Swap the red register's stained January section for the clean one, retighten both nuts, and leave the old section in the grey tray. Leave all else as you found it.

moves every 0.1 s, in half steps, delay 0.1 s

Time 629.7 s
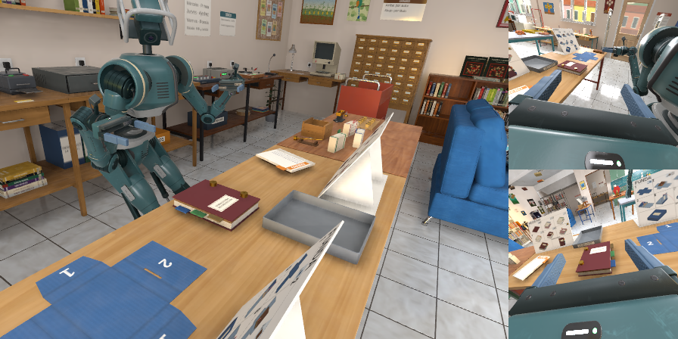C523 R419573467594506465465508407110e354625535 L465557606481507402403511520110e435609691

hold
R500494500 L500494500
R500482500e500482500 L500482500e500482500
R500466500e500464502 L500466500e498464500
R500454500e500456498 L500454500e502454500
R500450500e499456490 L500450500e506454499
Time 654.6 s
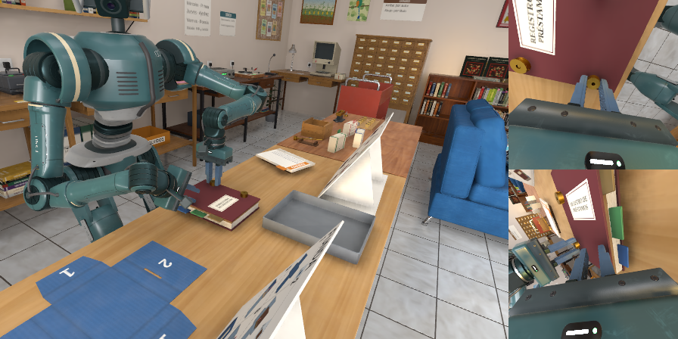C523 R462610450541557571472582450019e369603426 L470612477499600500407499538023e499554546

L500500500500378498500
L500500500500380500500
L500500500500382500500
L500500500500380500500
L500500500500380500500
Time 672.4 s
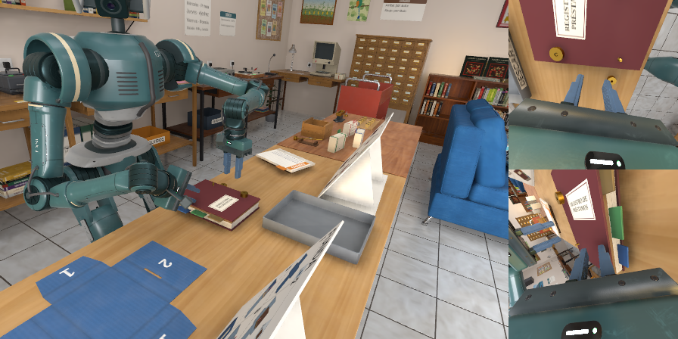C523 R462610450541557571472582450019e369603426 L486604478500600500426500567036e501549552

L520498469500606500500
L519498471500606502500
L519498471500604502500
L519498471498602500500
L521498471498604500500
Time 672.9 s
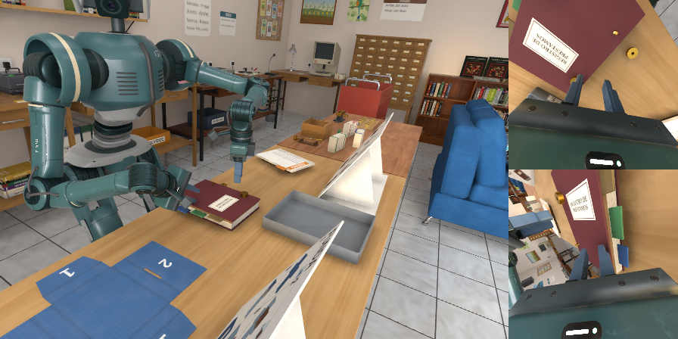C523 R462610450541557571472582450019e369603426 L491604470499600500515500599036e501545544

L519498471500602500500
L517500474500592500500
L515498478500580500500
L512498484500558500500
L507500489500536500500
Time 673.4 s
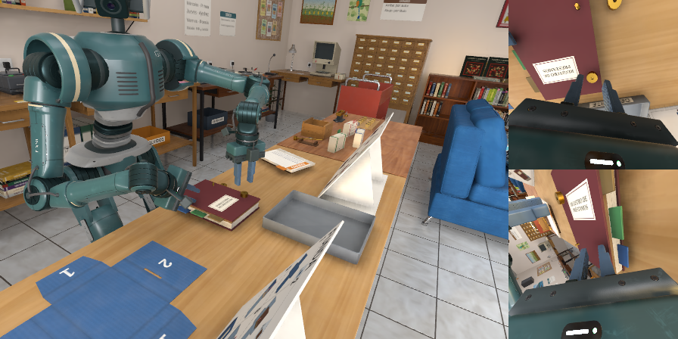C523 R462610450541557571472582450019e369603426 L495603463499600500583501555036e501543538

L501502496500516500500
hold
L500500500
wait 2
L502504500500504500500
L502510500500508500500
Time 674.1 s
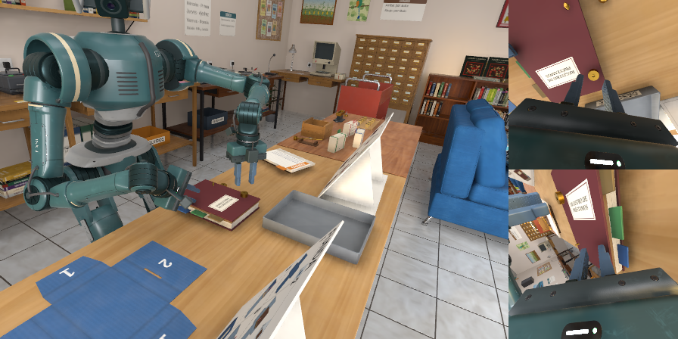C523 R462610450541557571472582450019e369603426 L496603462500600500589501546036e501542537

L502518500500510500500
L502522498500514500496
L502526498500514500500
L502530498500512500500
L500526500
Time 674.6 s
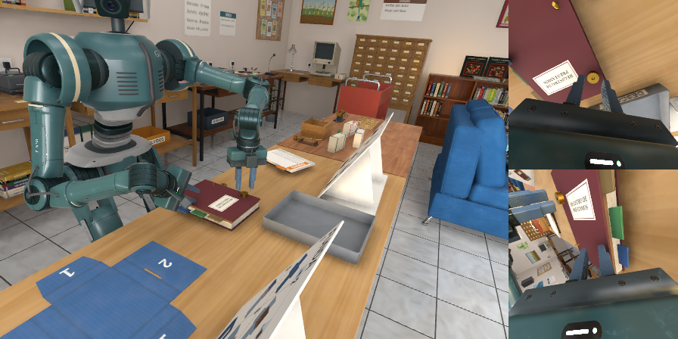C523 R462610450541557571472582450019e369603426 L496608462500600500593501536032e500544536

L500522500
L500514500
L500508500500502500500
L502504500
hold
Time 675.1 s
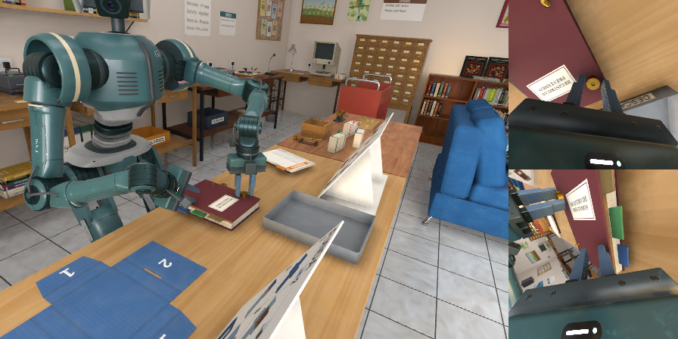C523 R462610450541557571472582450019e369603426 L496613462500600500594501533032e500546536

hold
L500500498500500500487
hold
L500500500
hold
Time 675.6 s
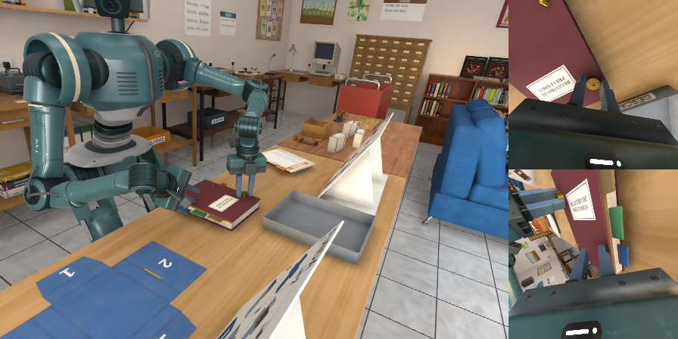C523 R462610450541557571472582450019e369603426 L496613462500600500594501533023e500546536

hold
L500500500500498500494
hold
hold
L500500500500450500500
L500500500500400500500
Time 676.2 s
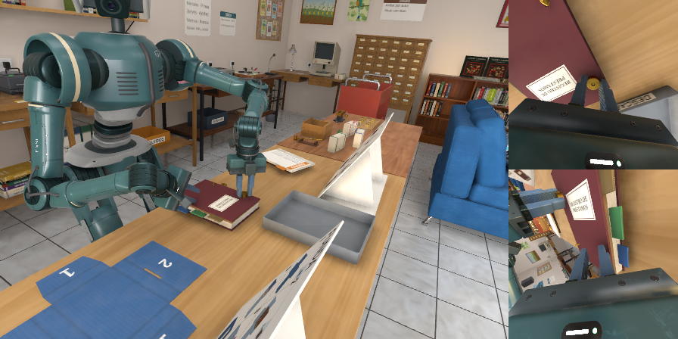C523 R462610450541557571472582450019e369603426 L496613462500600499593501537023e500547536

L500500500500382500500
L500500500500380500500
L500500500500380500500
L500500500500380500500
L500500500500380500500
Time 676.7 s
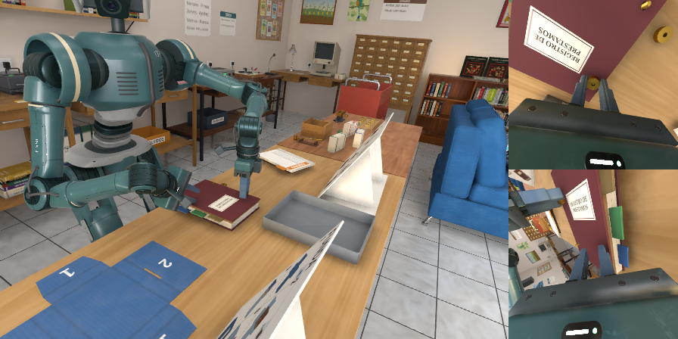C523 R462610450541557571472582450019e369603426 L496613462499600499510501600023e499549536

L500500500500378500500
L500500500502380500500
L500500500502380500500
L500500500500382500500
L500500500500382500500
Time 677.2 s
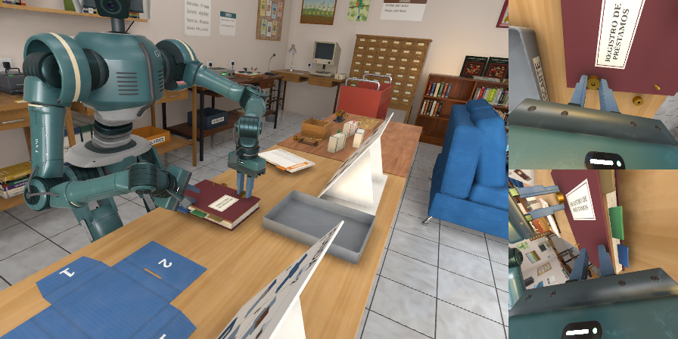C523 R462610450541557571472582450019e369603426 L496613462499600499414500551023e498553537

L500500500502380500500
L500502500502378500500
L500502500500378500500
L500502500500380498500
L500502500502382500500
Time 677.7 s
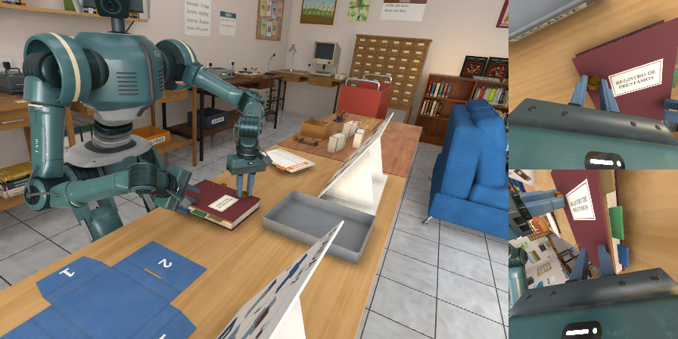C523 R462610450541557571472582450019e369603426 L496613462499600499416499445023e497558537

L498502500502380500500
L498502500502380500500
L498502500502380500500
L498502500502380500500e484530498
L498502502502380500500
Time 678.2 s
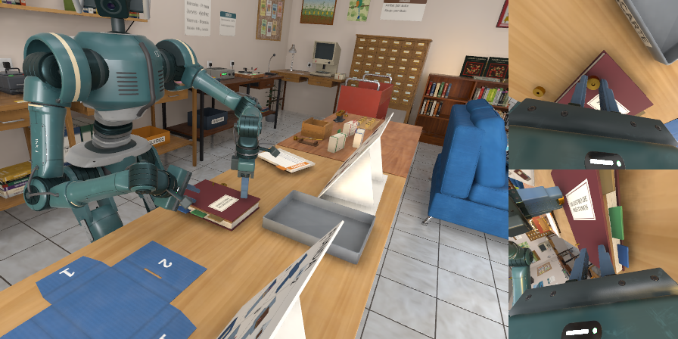C523 R462610450541557571472582450019e369603426 L496613462500600499513499401023e494563537

L498502502502378500500
L498502502502390500510
L498502502502430502508
L498502500500474502500
hold
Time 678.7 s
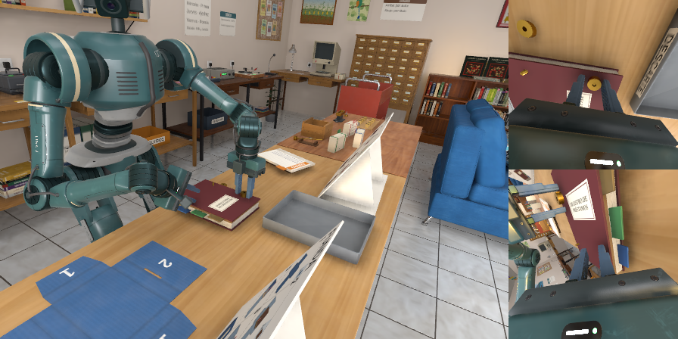C523 R462610450541557571472582450019e369603426 L496613462499600499584500446031e490569536

L502500500500508500500
L502500500500550500500
L502500500500596500500
L500500498500616500500
L500500498498620500500
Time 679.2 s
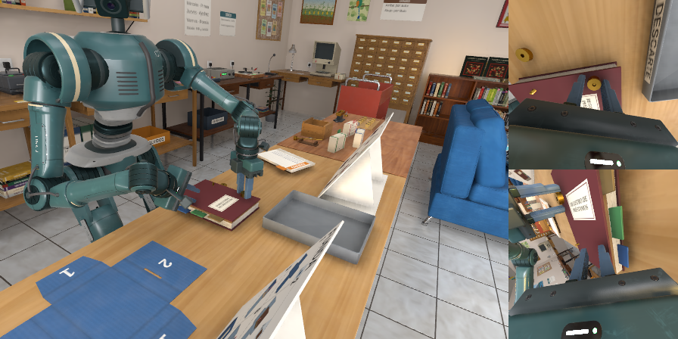C523 R462610450541557571472582450019e369603426 L496613462500600499551500414031e492567536

L502500500498620500500
L502500502500620500500
L500500500500620500500
L502500498500618502500
L502500500500620502500
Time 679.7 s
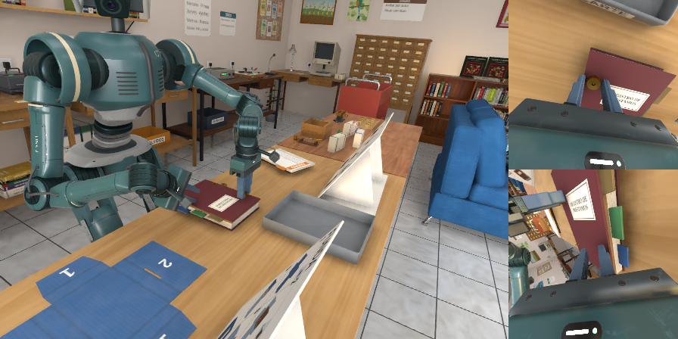C523 R462610450541557571472582450019e369603426 L496613462500600499445499417031e495561537

L500500500498620500500
L500500500498620500500
L500500500500618500500
L502498500500622500500
L502500498500622502500
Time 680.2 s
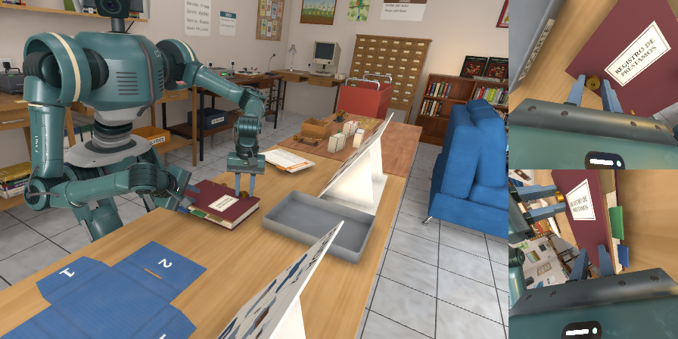C523 R462610450541557571472582450019e369603426 L496613462500600499401500513031e498555537

L502500498500620500500
L500500500500618500500
L500500500500620500500
L500502500500620502500
L500500498500620502500
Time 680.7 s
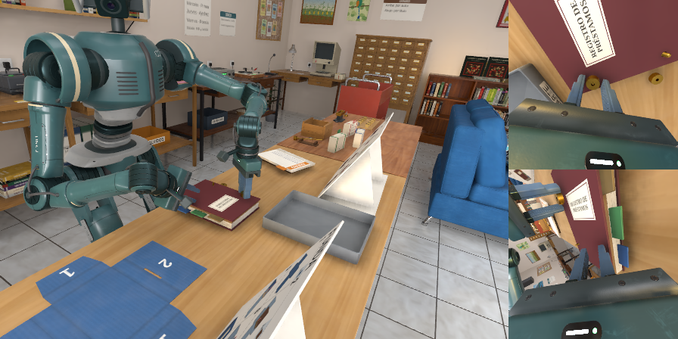C523 R462610450541557571472582450019e369603426 L496613462500600499469501595031e499550537

L502500500500622500500
L500500500500620500500
L502500500500622500500
L500500500500620500500
L500500500500610500489
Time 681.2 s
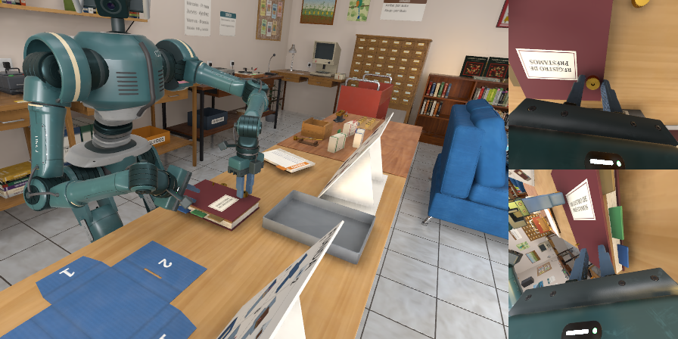C523 R462610450541557571472582450019e369603426 L496613462500600499572501569031e500547536

L502500500500570500500
hold
L500502500502504500500
L500502500502492500500
L500502500500450500496
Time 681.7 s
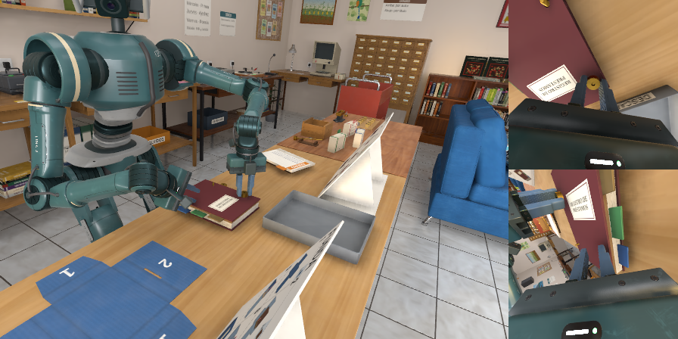C523 R462610450541557571472582450019e369603426 L496613462500600499594500533023e500545536

L500502500500406500500
L500502500500386500500
L500502500500380500500
L500502500500378500500
L500502500500380500500e496518502
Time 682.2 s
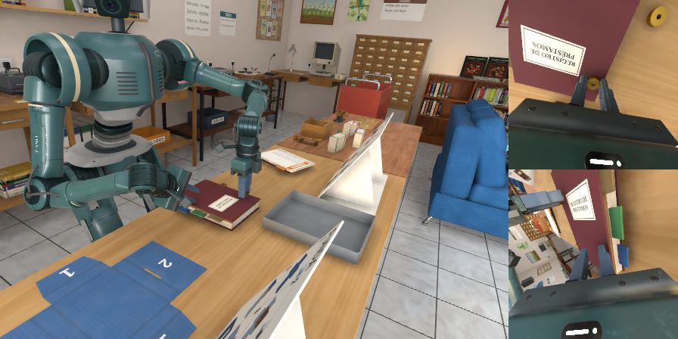C523 R462610450541557571472582450019e369603426 L496613462500600499531501595023e500547536

L500502500500380500500
L500502500500380500500
L500502500500380500500
L500502500500380500500
L500502500500378500500
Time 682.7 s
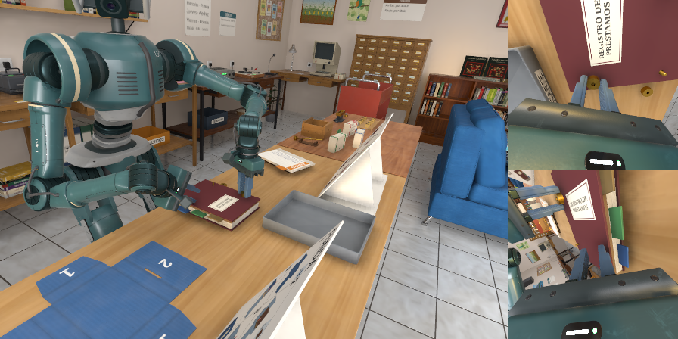C523 R462610450541557571472582450019e369603426 L496612462499600499428500569023e499551537

L500502500500380500500
L500502500502380500500
L500502500502380500500e490526499
L500502500500378500500
L500502500500382498500
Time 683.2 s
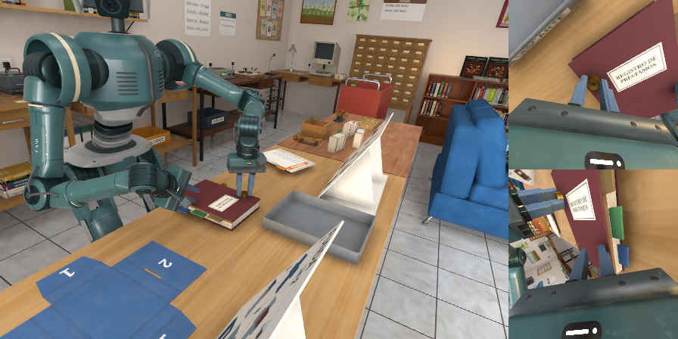C523 R462610450541557571472582450019e369603426 L496612462499600499406499465023e497556537

L500502500502378500500
L498502500502380500500
L498502500500378500500
L498502500500380500500
L498502500502380500500
